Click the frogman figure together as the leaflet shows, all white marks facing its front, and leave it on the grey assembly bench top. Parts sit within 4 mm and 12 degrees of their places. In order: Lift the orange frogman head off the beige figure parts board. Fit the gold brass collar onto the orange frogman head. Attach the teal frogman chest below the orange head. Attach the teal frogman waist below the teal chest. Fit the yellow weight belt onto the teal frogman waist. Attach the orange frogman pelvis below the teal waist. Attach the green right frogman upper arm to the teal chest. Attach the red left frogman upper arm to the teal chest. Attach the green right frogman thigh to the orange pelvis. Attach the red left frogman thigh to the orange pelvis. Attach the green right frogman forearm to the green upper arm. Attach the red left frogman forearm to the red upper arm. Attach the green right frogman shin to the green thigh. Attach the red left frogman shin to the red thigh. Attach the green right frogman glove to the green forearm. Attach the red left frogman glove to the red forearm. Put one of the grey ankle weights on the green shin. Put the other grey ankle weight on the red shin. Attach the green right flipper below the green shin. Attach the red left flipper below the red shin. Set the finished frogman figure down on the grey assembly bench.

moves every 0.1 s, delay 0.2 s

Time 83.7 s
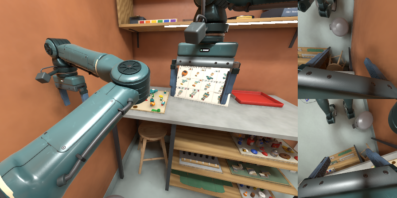C525 R531529322501600500409501540110e575489262 L428555355500600499408500540110e491517319 E524524

hold
R500498500 L500498500
R500493500e500493500 L500493500e500493500
R500487500e500486500 L500487500e500486500
R500481500e500480500 L500481500e500481500
R500476500e499479500 L500477500e500478500
R500473500e498478500 L500473500e499476500
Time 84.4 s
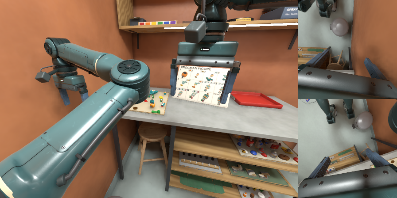C525 R531529322501600500409501540110e575490262 L428555355500600499408500540110e491518319 E524524

R500475500e499479500 L500475500e499477500
R500478500e500479500 L500478500e500479500
R500480500e500479500 L500480500e500479500
R500480500e500479500 L500480500e500479500
R500479500e500479500 L500479500e500479500
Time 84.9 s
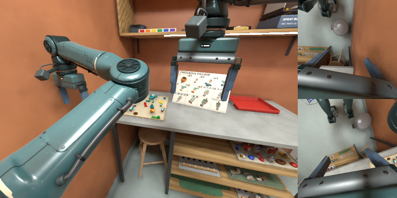C525 R531527322501600500409501540110e574488262 L428554355500600499408500540110e491516319 E524524

R500480500e500479500 L500479500e500479500
R500481500e501480500 L500480500e500480500
R500480500e500479500 L500480500e500480500
R500480500e500480500 L500481500e500480500
R500481500e500480500 L500481500e500480500
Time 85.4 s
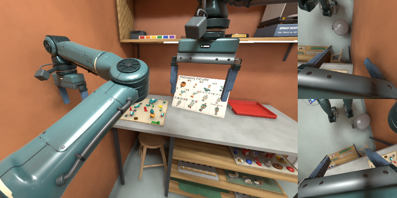C525 R531528322501600500409501540110e574488262 L428554355500600499408500540110e491516318 E524524

R500481500e501480500 L500481500e500480500
R500484500e502480500 L500484500e501482501
R500490500e502485500 L500490500e501487501
R500496500e501493500
hold
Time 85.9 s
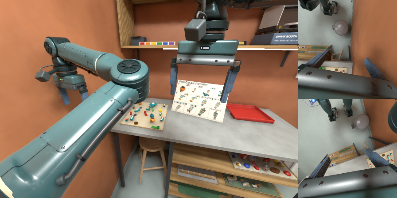C525 R531528322501600500409501540110e575488262 L428554355500600499408500540110e491517319 E524524

hold
hold
hold
B501500500
B503499499
B506499498
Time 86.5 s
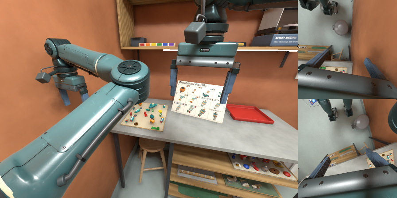C525 R531529322501600500409501540110e575489262 L428555355500600499408500540110e491517319 E524524

B508498497
B508498498
B507498498
hold
hold
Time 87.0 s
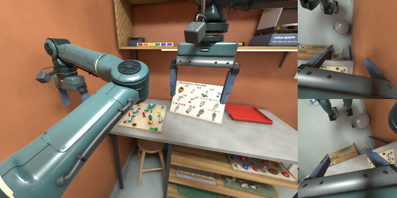C525 R531529322501600500409501540110e575489262 L428556355500600499408500540110e491517318 E524524

hold
B501500500
hold
B502500500
hold
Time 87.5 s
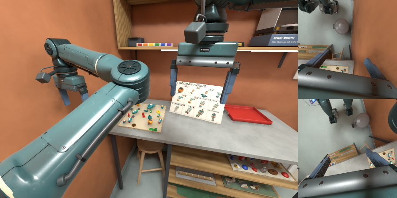C525 R531529322501600500409501540110e575489262 L428555355500600499408500540110e491517319 E524524

B502499499
B503499499
B503499499
B503500499
B503500499
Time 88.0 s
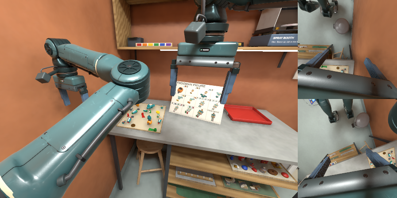C525 R531529322501600500409501540110e575489262 L428555355500600499408500540110e491517319 E524524

B504499499
B504499499
B505499498
B505499498
B505499499
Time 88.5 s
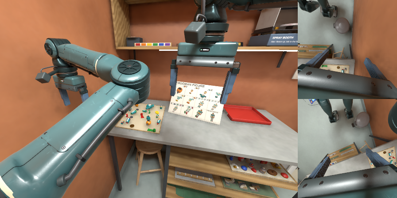C525 R531529322501600500409501540110e575489262 L428555355500600499408500540110e491517318 E524524

B504499499
B504499499
B505499498
B506499498
B506499498
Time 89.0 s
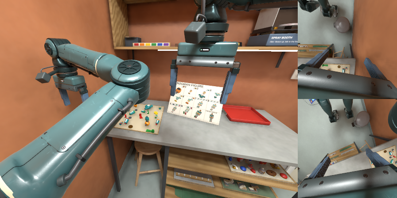C525 R531529322501600500409501540110e575489262 L428555355500600499408500540110e491517319 E524524

B498500501
hold
hold
hold
hold
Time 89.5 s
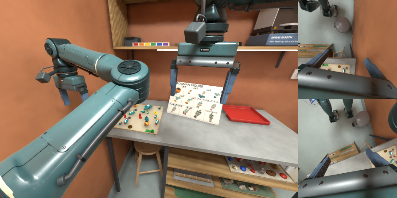C525 R531529322501600500409501540110e575489262 L428555355500600499408500540110e492517319 E524524

hold
hold
hold
hold
hold
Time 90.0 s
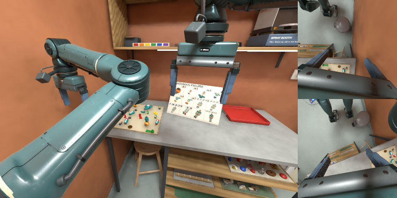C525 R531529322501600500409501540110e575489262 L428555355500600499408500540110e491517319 E524524

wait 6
B497501501
B495501501
B494501502
hold
B502499499
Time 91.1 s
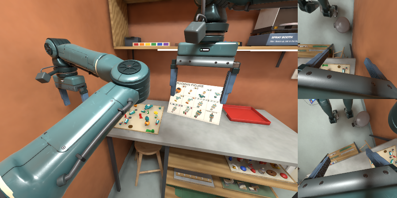C525 R531529322501600500409501540110e575489262 L428555355500600499408500540110e491517318 E524524

B506495497
B507489496
B508483496
B510478494
B513473493
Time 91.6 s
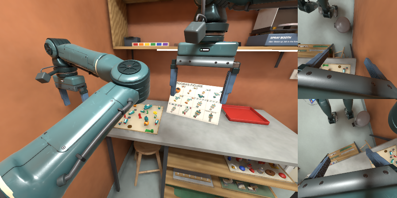C525 R531529322501600500409501540110e575489261 L428556355500600499408501540110e492517318 E524524

B515470492
B517466491
B517465490
B518463490
B517464490
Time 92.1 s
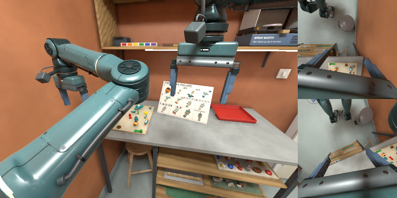C525 R531529322501600500409501540110e575489262 L428555355500600499408501540110e491517319 E524524

B517464490
B516467491
B515470492
B513473493
B511478494
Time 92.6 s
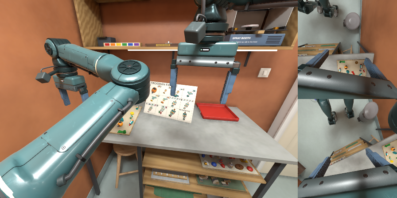C525 R531529322501600500409501540110e575489262 L428555355500600499408500540110e491517319 E524524

B508483495
B505489497
B503495498
B505500499
B512504497
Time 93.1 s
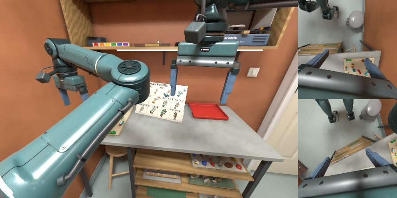C525 R531529322501600500409501540110e575489262 L428555355500600499408500540110e492517319 E524524

B523508494
B535511491
B545513489
B552515488
B558517486
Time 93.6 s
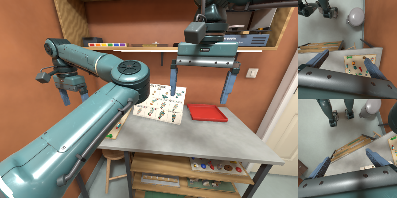C525 R531529322501600500409501540110e575489262 L428555355500600500408500540110e492517319 E524524

B561518485
B564519484
B564519485
B564519485
B561518485
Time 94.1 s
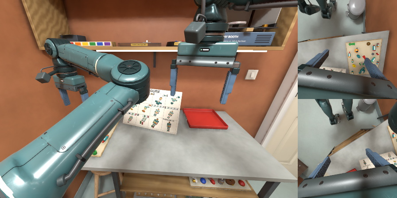C525 R531529322501600500409501540110e575489262 L428555355500600499408500540110e491517319 E524524

B555517486
B547515488
B539512491
B530509493
B520506495
